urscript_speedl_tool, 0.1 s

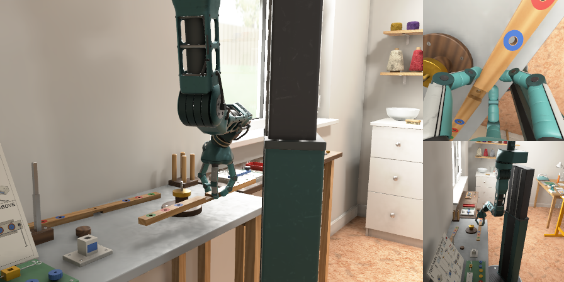R 20 347 1201, 0 100 0, 76 0 -64, 30, tips 0 -31 152, 17 10 149, -17 10 149. Base. Camera 412, 0 16 99, 100 -1 0

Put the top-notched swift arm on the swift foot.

speedl(in_tool([-0.027, -0.104, -0.192, 0.01, 0.02, 0.58]), a=5)
rq_move(229)
set_thumb([0.000, 0.000, 0.000])
set_index([0.000, 0.000, 0.000])
set_middle([0.000, 0.000, 0.000])
set_base([0.000, 0.000, 0.00])
